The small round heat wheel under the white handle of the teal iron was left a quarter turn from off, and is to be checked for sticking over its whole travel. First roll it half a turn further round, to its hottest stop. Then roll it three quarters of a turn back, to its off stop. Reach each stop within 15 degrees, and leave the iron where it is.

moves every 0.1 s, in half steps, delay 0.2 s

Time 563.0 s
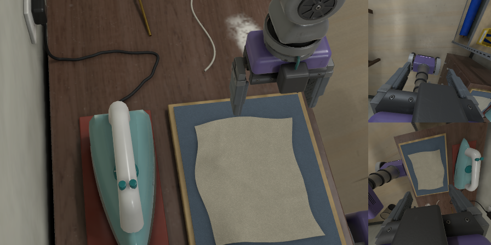C558 R535676368500600500401500486094e602585382 L680687284500600500401500485094e709598346

hold
R493506499499502507500
R478514498496504518500
R465522498493504529500
R455530497492504536500
R450534495493506538500
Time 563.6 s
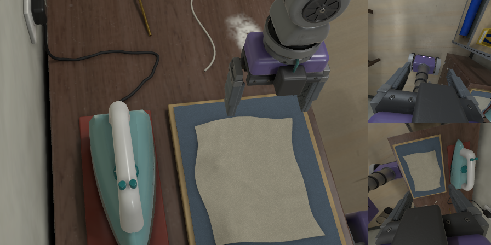C558 R531679368488599497401488488094e603584382 L680687284500600500401500485094e709598346

R448536496493506538500
R447536499493506538500
R449534498491506539500
R449532498491508539500
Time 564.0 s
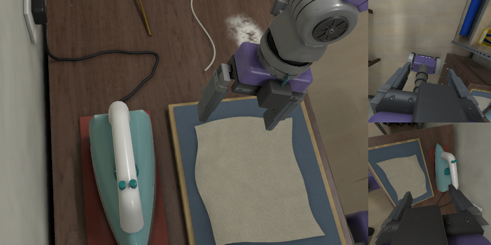C558 R520686367461592493408461493094e600585382 L680687284500600500401500485094e709598346

R450534495491506539500
R448534496493506538500
R447532499493506538500
R448530501491508539500e433538486
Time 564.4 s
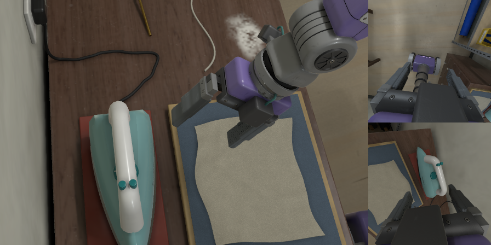C558 R509693366437577490423437501094e592589379 L680687284500600500401500485094e709598346

R452530499491506539500e428546489
R452530499494506540500e424556489
R450530495492506540500e424566484
R456524499492506536500
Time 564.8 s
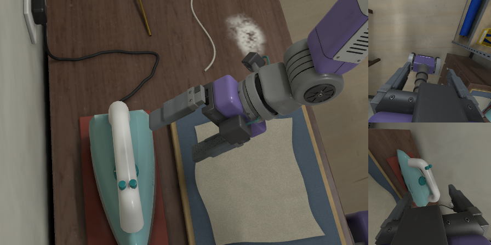C558 R499700366418556490444418508094e577599376 L680687284500600500401500485094e709598346

R468518499494506531500
R479508500496504522500
hold
R497500499499500503500
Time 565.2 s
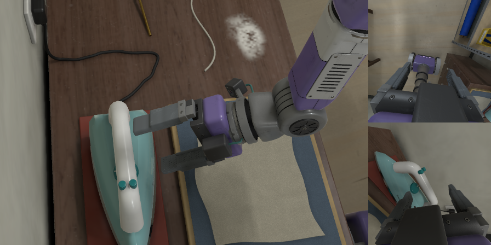C558 R491704366407536492463408514094e565611373 L680687284500600500401500485094e709598346

hold
hold
R486504503
R463510506
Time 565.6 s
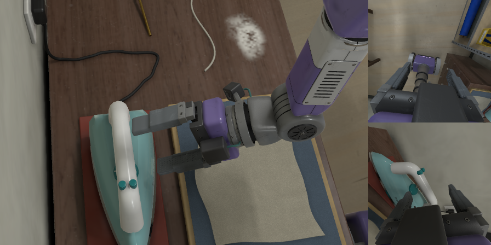C558 R491704366407534492465408514094e564612373 L680687284500600500401500485094e709598346

R444516510
R435516510
R443512508
R459508504
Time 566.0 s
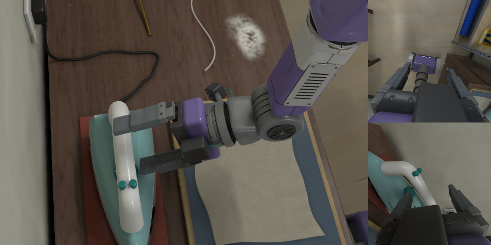C558 R480707367407535491465408514094e561616373 L680687284500600500401500485094e709598346

R478508498
R492514498
R499514498
hold
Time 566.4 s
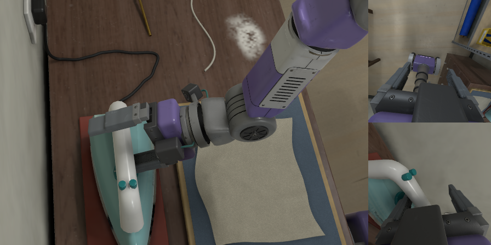C558 R474709368407534491465408514094e558620373 L680687284500600500401500485094e709598346

R500508500500500500500
hold
hold
R502506504
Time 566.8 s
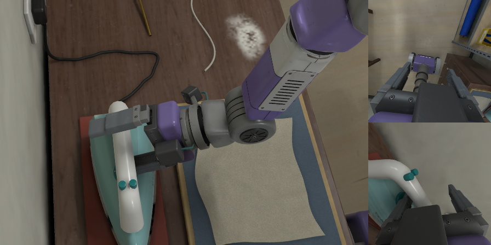C558 R474710368406534491465407514093e558621373 L680687284500600500401500485094e709598346

R506506506
R510506510
R517508511
R523508508
R522508504e501494506
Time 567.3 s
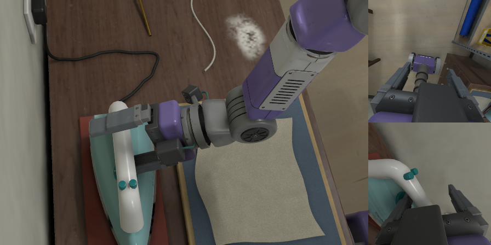C558 R476709369406533491466407515093e558620373 L680687284500600500401500485094e709598346

R521510498
R521510493
R520508487
R518508483
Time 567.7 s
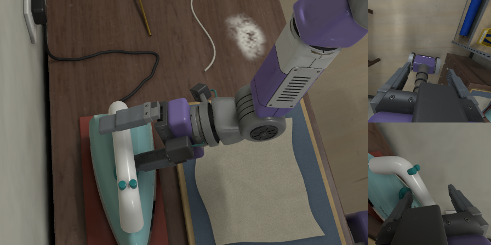C558 R479709369406532492467407514093e559619374 L680687284500600500401500485094e709598346

R512510480
R508510477
R503508476
R498508474
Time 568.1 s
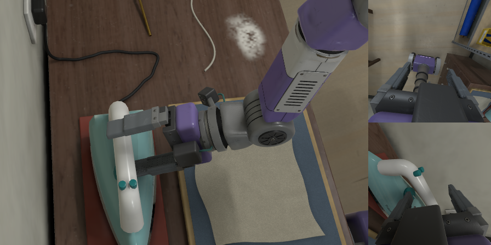C558 R481709366406533492466407514093e559619372 L680687284500600500401500485094e709598346

R492508472
R488508477
R484508483
R483508489
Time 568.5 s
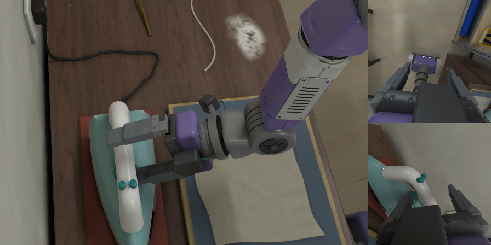C558 R480709362406534492465407514093e559619370 L680687284500600500401500485094e709598346

R481508494
R478506498
R480506501
R480506504
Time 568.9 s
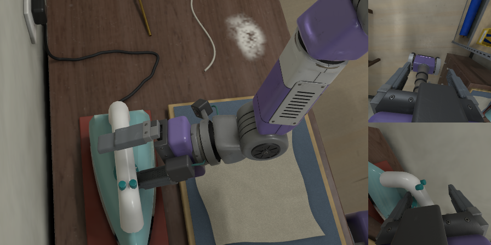C558 R478709361407535492464408514093e559620370 L680687284500600500401500485094e709598346

R485506506
hold
hold
hold
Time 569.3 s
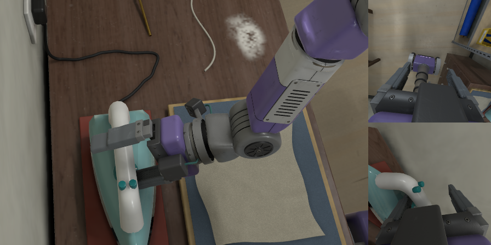C558 R476709361407535491464408514094e559620371 L680687284500600500401500485094e709598346

hold
R498506501
R504506498
R510506497
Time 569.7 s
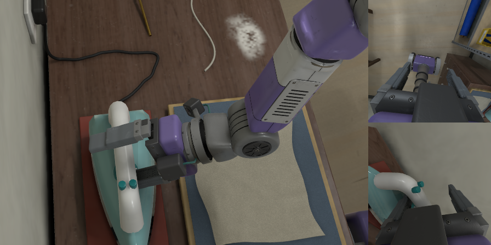C558 R475709361407535491464408514094e559620370 L680687284500600500401500485094e709598346

R516506496
R523508497
R526508502
R524508507
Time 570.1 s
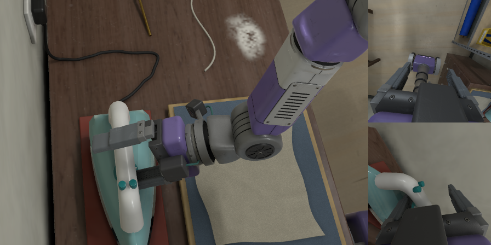C558 R478709361406533491467407514093e559620370 L680687284500600500401500485094e709598346

R520510512
R516510517
R513508520
R508508523
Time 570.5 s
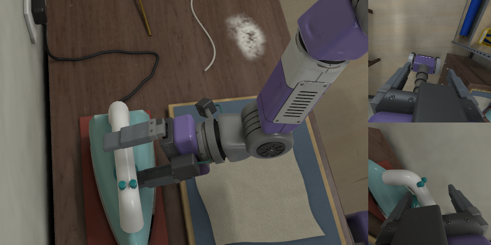C558 R481709363406533491466407515093e559619370 L680687284500600500401500485094e709598346

R503510523
R497510524
R494510523e497504515
R488508524
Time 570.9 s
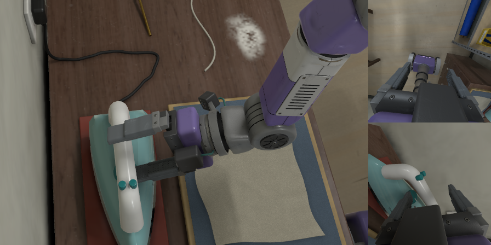C558 R481709365406533490466407515093e559619372 L680687284500600500401500485094e709598346

R484508520
R482508514
R481508508
R481508503
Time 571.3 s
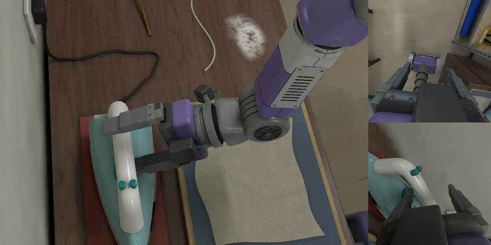C558 R479709369406534491465407515093e559619374 L680687284500600500401500485094e709598346

R481508499
R482508496
R484506491
R485508485
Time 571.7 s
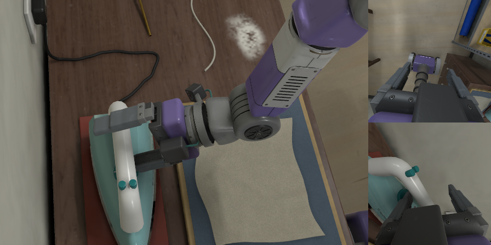C558 R475709368406534491465408514093e558620374 L680687284500600500401500485094e709598346

R489508483
R494508480
R499508478
R504508478
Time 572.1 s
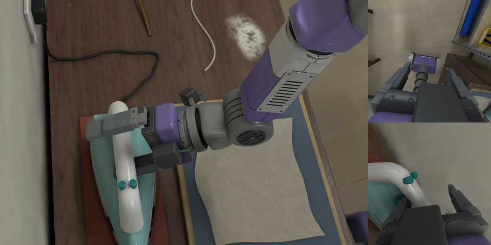C558 R473709366406534492465407514093e558621372 L680687284500600500401500485094e709598346

R509508479
R514508479
R517508484
R518508488
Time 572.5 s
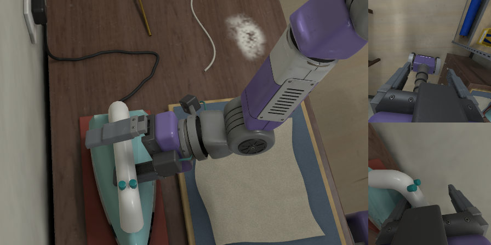C558 R474709362406533492466407514093e558621371 L680687284500600500401500485094e709598346

R519508490
hold
R510508493
hold
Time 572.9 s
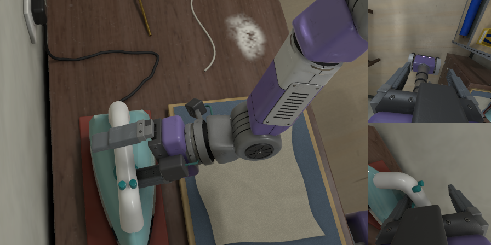C558 R476709361406533492467407514093e559620370 L680687284500600500401500485094e709598346

hold
R507498496
R510492497
R520492499
R530494502
